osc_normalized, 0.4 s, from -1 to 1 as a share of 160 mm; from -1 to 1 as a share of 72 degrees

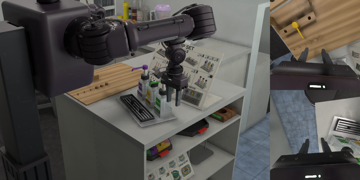R 491 -155 160, 0 0 -100, 4 100 0, 40. L 546 436 163, 2 3 -100, 85 -52 0, 46. Base. Camera -426 -934 783, 60 67 -43, 74 -67 -1

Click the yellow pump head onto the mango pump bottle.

[0.000, 0.002, 0.001, 0.000, 0.000, 0.000, 0.27, -0.191, 0.542, -0.163, 0.005, 0.003, 0.355, 0.16, 0.000, 0.000, 0.000]
